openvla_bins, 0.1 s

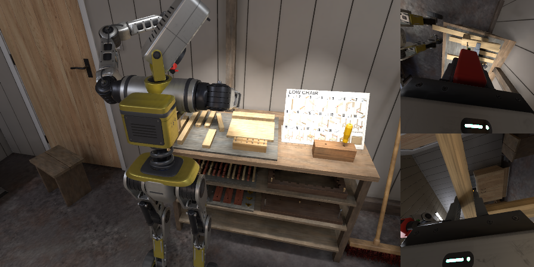R -126 -222 1549, -98 -6 17, 4 85 52, 29. L -149 -384 1385, 6 85 53, 25 -52 81, 42. Base. Camera 1620, -4 -85 -53

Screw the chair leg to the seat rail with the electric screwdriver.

128 128 128 128 128 128 2 128 130 130 128 128 128 74 128 128 128
